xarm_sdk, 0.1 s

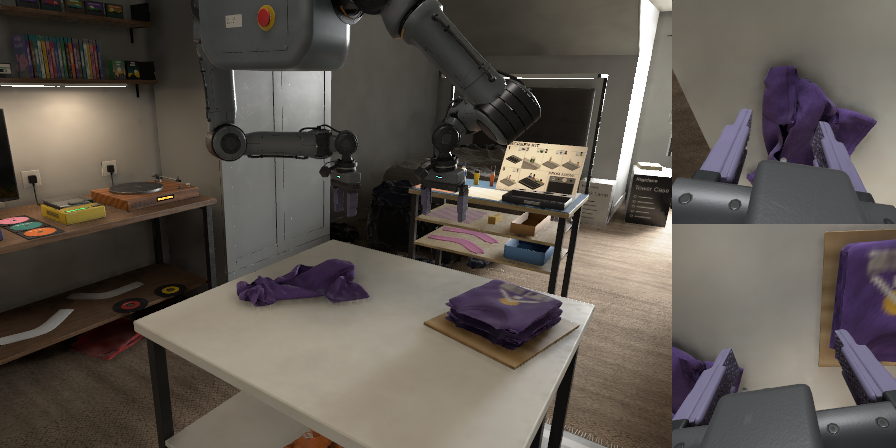R 333 -281 247, 13 -2 -99, -9 -100 0, 94. L 341 50 198, 0 0 -100, -34 -94 0, 60. Base. Camera -819 -774 577, 77 57 -29, 60 -80 1
right.set_servo_cartesian([332.8, -280.5, 247.4, 179.8, -7.7, -5.2])
right.set_gripper_position(850)
left.set_servo_cartesian([341.3, 50.2, 198.2, -180.0, -0.1, -19.8])
left.set_gripper_position(541)
base.move(0.0, 0.0, 0.0)

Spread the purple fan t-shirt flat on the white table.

right.set_servo_cartesian([332.8, -280.5, 227.6, 179.8, -7.7, -5.2])
left.set_servo_cartesian([341.2, 50.2, 178.2, -179.9, -0.1, -19.9])
base.move(-0.2, 0.0, 0.0)
